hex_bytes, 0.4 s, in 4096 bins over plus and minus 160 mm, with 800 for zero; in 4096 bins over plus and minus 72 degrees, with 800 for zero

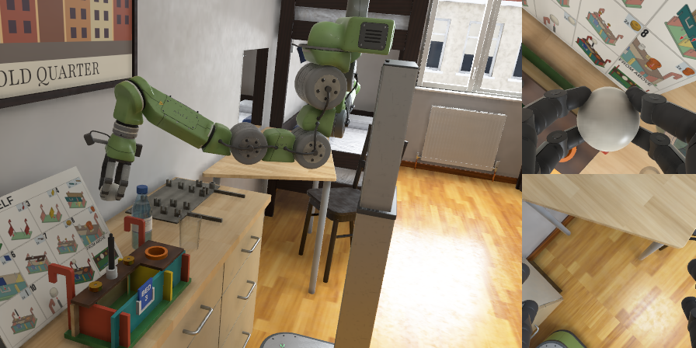R 348 461 2102, -25 90 36, 87 5 48, 126, tips 18 -74 147, 18 74 147, -18 74 147, -18 -74 147. L -345 440 1077, -22 97 -8, -37 -1 93, 26, tips 19 20 145, 18 -22 145, -18 -25 146, -18 25 146. Base. Camera 686, 3 32 95, 100 -9 0

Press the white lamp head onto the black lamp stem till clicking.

7FE7FD7FB8008008000008008008008008008008008008008008008007853427BD83F80070CE99800800800800800800800800800800800800800800800
